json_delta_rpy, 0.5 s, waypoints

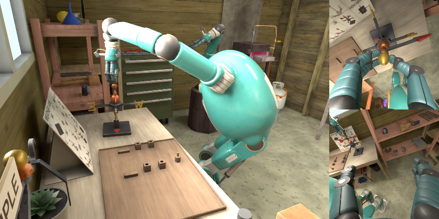R 286 -295 361, 70 51 -50, 48 -85 -21, 126, tips 0 -75 146, 12 74 147, -12 74 147. L 532 366 262, 0 0 -100, 13 -99 0, 16, tips 0 18 145, 12 -15 147, -12 -15 146. Base. Camera 20 1261 525, 26 -89 -37, -96 -29 2

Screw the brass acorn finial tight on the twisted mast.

{"right": {"position": {"x": -0.2, "y": -0.1, "z": 0.1}}, "left": {"position": {"x": 0.1, "y": -0.2, "z": 1.0}, "rotation": {"roll": 0.1, "pitch": 0.0, "yaw": -35.5}, "grip": 0.00, "thumb": {"thumb_x": 0.0, "thumb_y": -14.5, "thumb_z": -6.1}, "index": {"index_x": 0.0, "index_y": 13.0, "index_z": -5.0}, "middle": {"middle_x": 0.0, "middle_y": 9.1, "middle_z": -3.9}}, "base": {"forward": -0.1, "left": -0.3, "turn_left": 0.0}}
